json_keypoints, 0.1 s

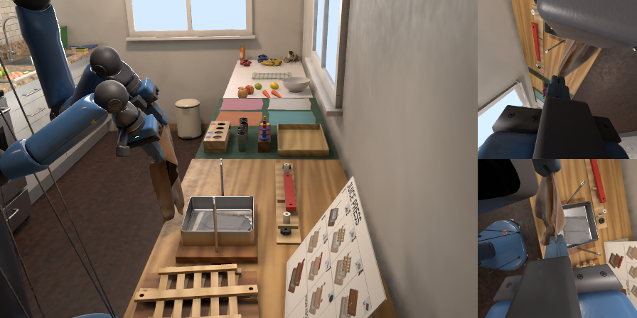R 454 -35 278, 30 46 -84, 95 -8 30, 2. L 452 66 340, 51 31 -81, -86 9 -50, 3. Base. Camera 702 -1071 709, -3 92 -40, 100 2 -3
{"right": {"points": [417.5, -90.1, 377.8, 443.3, -34.1, 274.2, 464.5, -36.0, 280.8]}, "left": {"points": [391.7, 29.2, 436.5, 442.8, 66.9, 334.1, 462.1, 64.8, 345.4]}, "base": [0.0, 0.0, 0.000]}

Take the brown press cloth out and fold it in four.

{"right": {"points": [417.4, -89.9, 377.7, 444.1, -34.2, 274.4, 463.1, -35.9, 280.3]}, "left": {"points": [391.6, 29.2, 436.6, 443.9, 66.9, 335.0, 461.1, 65.1, 345.1]}, "base": [0.0, -0.1, 0.000]}
